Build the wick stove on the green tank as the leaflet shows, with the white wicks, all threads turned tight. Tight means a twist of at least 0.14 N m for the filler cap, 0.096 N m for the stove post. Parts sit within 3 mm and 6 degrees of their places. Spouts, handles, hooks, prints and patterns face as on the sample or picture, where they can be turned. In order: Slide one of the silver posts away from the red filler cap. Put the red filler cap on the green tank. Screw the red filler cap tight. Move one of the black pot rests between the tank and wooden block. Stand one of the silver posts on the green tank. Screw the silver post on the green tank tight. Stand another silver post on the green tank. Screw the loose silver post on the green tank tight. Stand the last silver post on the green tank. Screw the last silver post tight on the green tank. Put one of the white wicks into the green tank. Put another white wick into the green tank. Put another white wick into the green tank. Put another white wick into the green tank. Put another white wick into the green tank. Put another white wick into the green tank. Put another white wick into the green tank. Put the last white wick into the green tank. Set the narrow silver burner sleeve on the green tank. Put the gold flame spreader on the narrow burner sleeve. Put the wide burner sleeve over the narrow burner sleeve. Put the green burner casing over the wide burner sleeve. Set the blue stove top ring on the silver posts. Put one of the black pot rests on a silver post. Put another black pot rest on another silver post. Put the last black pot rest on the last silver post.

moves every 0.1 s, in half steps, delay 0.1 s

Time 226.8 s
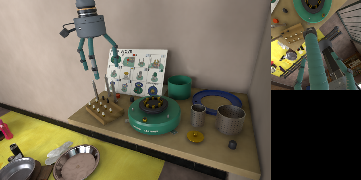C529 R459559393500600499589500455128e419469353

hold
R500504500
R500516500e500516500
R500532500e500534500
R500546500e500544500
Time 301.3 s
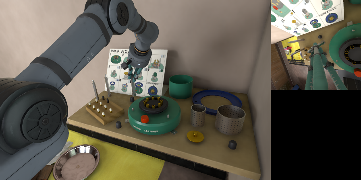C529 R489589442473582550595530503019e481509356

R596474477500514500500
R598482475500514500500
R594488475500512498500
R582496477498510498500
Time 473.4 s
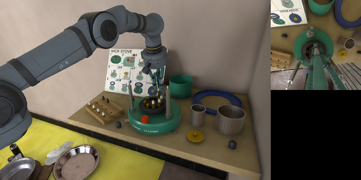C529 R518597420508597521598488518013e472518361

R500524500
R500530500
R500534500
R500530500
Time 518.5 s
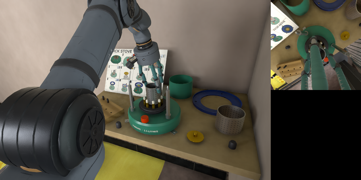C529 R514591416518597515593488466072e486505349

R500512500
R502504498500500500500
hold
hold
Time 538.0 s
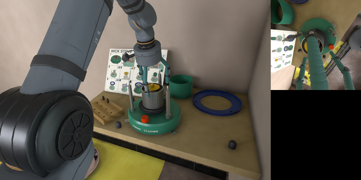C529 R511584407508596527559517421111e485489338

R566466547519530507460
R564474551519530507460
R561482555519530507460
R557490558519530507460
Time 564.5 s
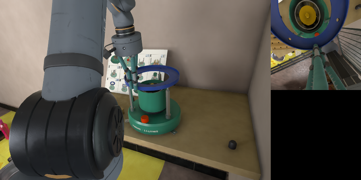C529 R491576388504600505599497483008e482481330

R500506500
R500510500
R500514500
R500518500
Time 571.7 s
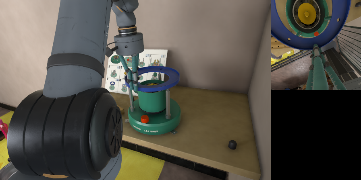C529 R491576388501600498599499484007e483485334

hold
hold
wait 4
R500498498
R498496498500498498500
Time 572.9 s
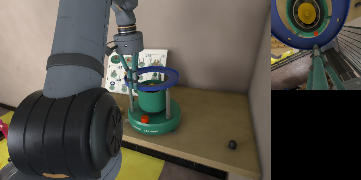C529 R491575388501600497599499485007e483485334

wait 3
R502496500500498500500
R504492499500496500500
R506494497500494500500
R506496497502492498500
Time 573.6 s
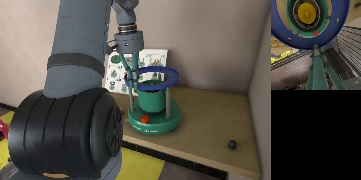C529 R492574388501600497599499487007e483485334

R506498497502492498500
R506496497502492498500
R506496497502494498500
R505496497502494498500
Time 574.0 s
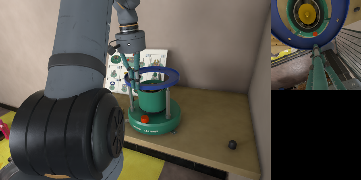C529 R493574387501600498600499492007e484484333

R504498499
hold
hold
hold
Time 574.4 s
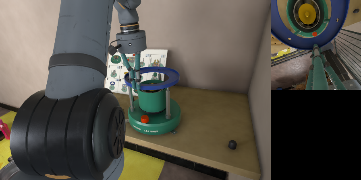C529 R494574387501600498600499494007e484484332

hold
R500496500504500499500
hold
hold
hold
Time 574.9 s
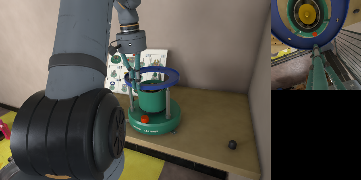C529 R494574387501600498600499494007e484483332

hold
hold
hold
R500496502
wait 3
R500498498505500497500
R498502498507500495500
R498504498507500495500
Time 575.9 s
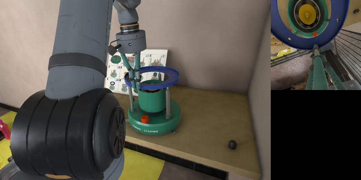C529 R494574387502600499600498494007e484483331

R500506500
R500508500
R500508500502502498500
R500508500
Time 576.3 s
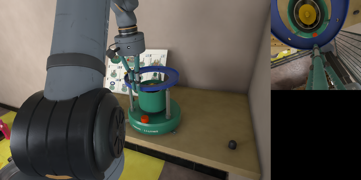C529 R493576386504600501600496494007e483482331

R500508500
R500510500
R500512500
R500512500
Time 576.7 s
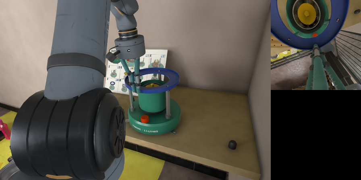C529 R493578386504600501600496493007e483483331

R500512500
hold
hold
R502498500
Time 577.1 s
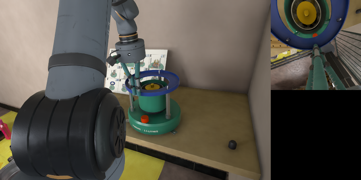C529 R493581386504600501600496493007e483483332

hold
hold
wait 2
R500498500500500500510
hold
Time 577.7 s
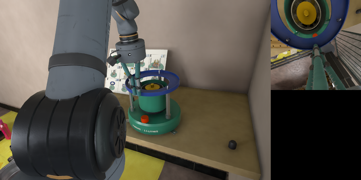C529 R493581386504600501600496493007e484483332

hold
hold
R500492500
R500474500
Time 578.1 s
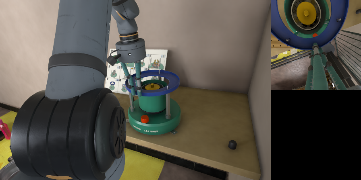C529 R493580386504600501600496493017e484483332

R498462502500500498527
R493464505
R477472517505498497500
R457480532511498493500
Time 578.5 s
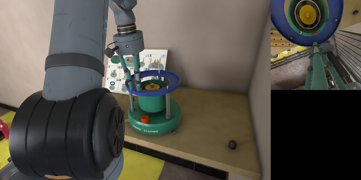C529 R493574387505600502600495493028e483482330

R437486550515496492500
R427494565520496489500
R425506576522496487500
R428516581524496487500
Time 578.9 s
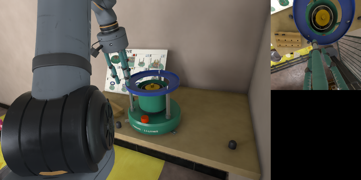C529 R479571399512598514599489495044e474481331

R436524582524496489500
R444532585524494489500
R454542589524494487500
R463552590526496487500
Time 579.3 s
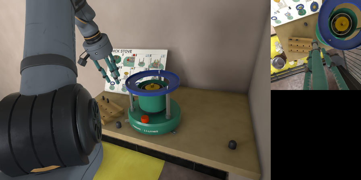C529 R466577417520593530598481496044e462487338

R478560588526496489500
R493566584524496489500
R507570578521496491500
R518576573521494491500
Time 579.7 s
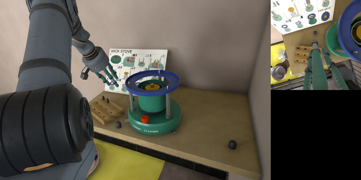C529 R462590435526585545596473495044e454500348

R531580567521496491500
R542582560519496491500
R551578551517496492500
R557576544517498492500
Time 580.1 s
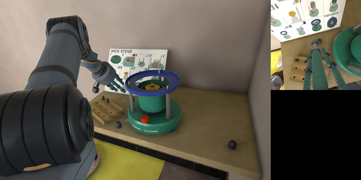C529 R470609450531575558594467494044e455522357

R552564533513498494500
R539548522509498495500
R527526512506498497500
R515512506
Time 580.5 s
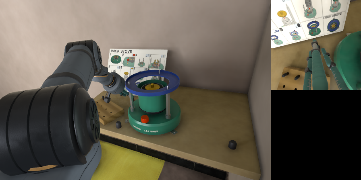C529 R478620455533570563593464492044e460535359

hold
hold
hold
hold
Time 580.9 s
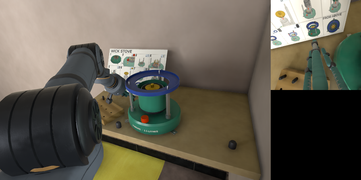C529 R479620455533570564593464492044e460536359

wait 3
R502506502
R503510506500502502500
R505514509
R503514508
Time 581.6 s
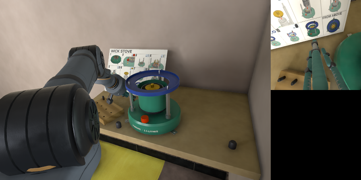C529 R479621456532570564593464492044e460538359

R505518509498500500500
R505520509
R503520508
R501516506
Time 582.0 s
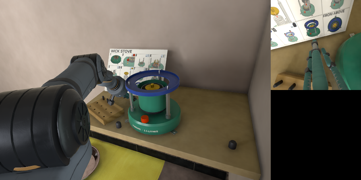C529 R480626457532571563593464492044e459544360

R502510502
hold
hold
R502498502502500500478
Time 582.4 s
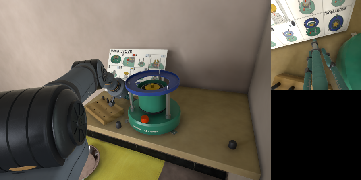C529 R480627458533571563593464492044e459548359

hold
R500500500500500500500
hold
hold
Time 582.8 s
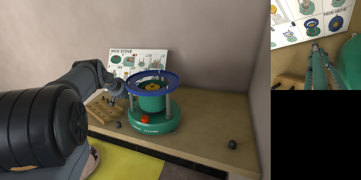C529 R481627458532570563593464492032e459548359

hold
hold
hold
R500496500
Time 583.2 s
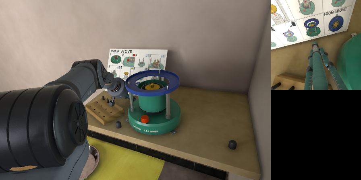C529 R481627458533570563593464492031e459548359

R500480500
R496460501500502498500
R488434500498504498500
R480412499497508495500
